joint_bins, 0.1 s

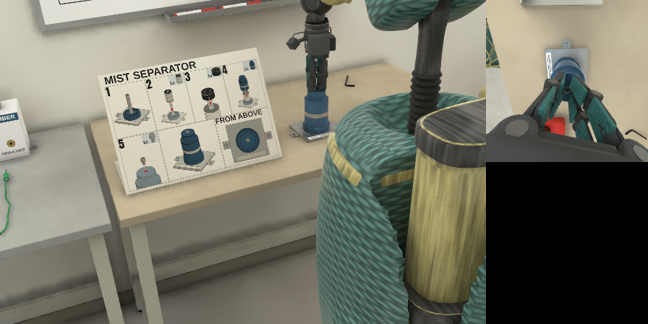R joints 148 27 37 108 136 65 153, 676 -136 149, 1 0 -100, 96 -29 1, 18. Torso joints 421. Base. Camera -585 515 700, 83 -27 -49, -35 -94 -6

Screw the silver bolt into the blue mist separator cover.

128 128 128 128 128 128 128 39 128 128 128 128
